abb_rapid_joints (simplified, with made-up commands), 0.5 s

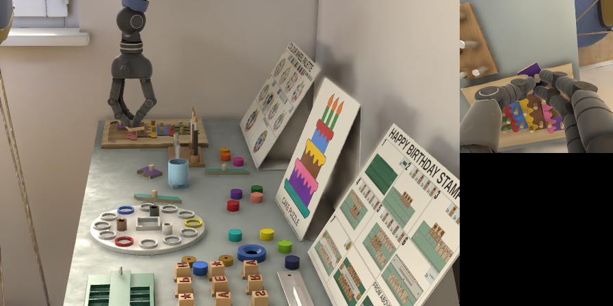R joints 80 2 -110 113 -76 -16 43, 467 153 91, 0 -1 -100, -92 39 0, 1, tips 0 -13 176, 15 13 178, -15 7 177. Torso joints 824. Camera 292 -1867 648, 21 93 -31, 98 -21 2
MoveAbsJ [80.4,2.2,-109.7,112.7,-75.5,-16.3,43.1], v10, fine, tool0;
g_MoveTo 0.5;
Set_thumb [0.0,-12.7,175.9];
Set_index [15.2,13.5,178.3];
Set_middle [-15.2,7.2,177.1];
Set_torso [823.6];

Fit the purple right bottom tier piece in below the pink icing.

MoveAbsJ [81.1,-7.0,-113.6,106.5,-71.0,-15.0,57.9], v200, fine, tool0;
g_MoveTo 0.0;
Set_thumb [0.0,-9.1,174.4];
Set_index [15.2,9.2,177.1];
Set_middle [-15.2,6.9,176.9];
Set_torso [824.4];
